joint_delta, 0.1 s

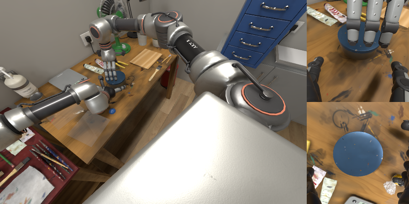R joints 93 29 -105 51 -79 81 59, 706 -270 911, 0 0 -100, -78 62 0, 126, tips 0 -91 135, 23 90 136, 0 90 136, -23 90 136. L joints 79 3 -98 84 -157 46 -16, 628 -191 867, 68 -54 -50, -62 -78 0, 126, tips 0 76 145, 23 -103 129, 0 -74 147, -23 -103 129. Torso joints 659. Base. Head -43 54. Camera 103 -50 1379, 43 -40 -81, -68 -73 0

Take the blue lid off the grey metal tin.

R495497500496499496499500t500500500i500501500m500501500r500501500 Lt500500500i500500499r500500499 B500500500
